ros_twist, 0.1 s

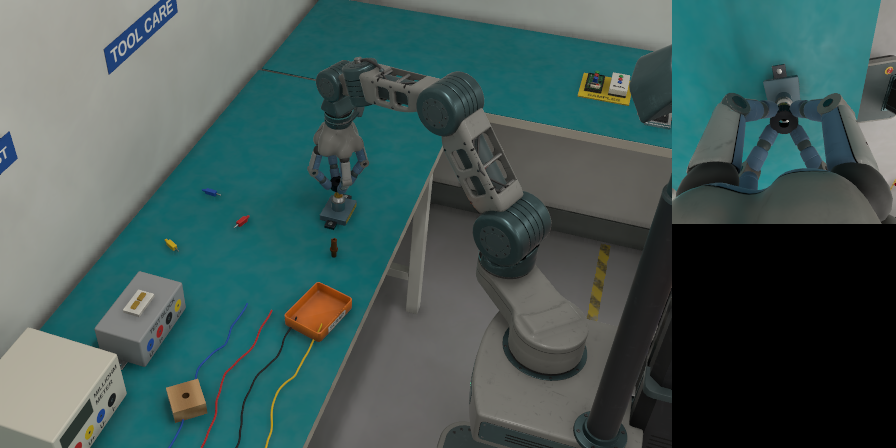R 579 -304 95, -1 0 -100, -59 81 0, 30, tips 0 -24 156, 24 0 157, 0 25 156, -25 0 157. Camera 83 1128 1275, 25 -71 -65, -94 -33 0

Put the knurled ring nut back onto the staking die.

twist: {linear: {x: 0.002, y: -0.002, z: -0.018}, angular: {x: 0.00, y: 0.00, z: 0.00}}
gripper: {position: 0.015}
thumb: {thumb_x: 0.000, thumb_y: 0.000, thumb_z: 0.000}
index: {index_x: 0.000, index_y: 0.000, index_z: 0.000}
middle: {middle_x: 0.000, middle_y: 0.000, middle_z: 0.000}
ring: {ring_x: 0.000, ring_y: 0.000, ring_z: 0.000}
